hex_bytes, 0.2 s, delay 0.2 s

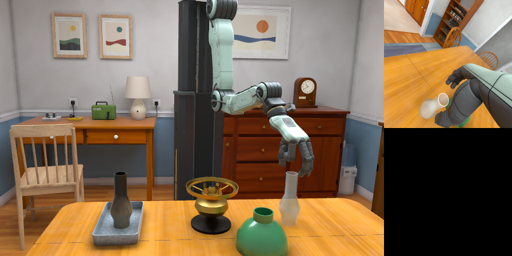R 330 298 963, 0 100 0, 40 0 -92, 82, tips 20 5 149, 31 107 150, 8 106 150, -14 48 79. Camera 1246, 0 18 98, 100 -2 0

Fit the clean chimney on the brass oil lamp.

8007F78BF8008008008D47FF8458008007AD8008007B1801800800800
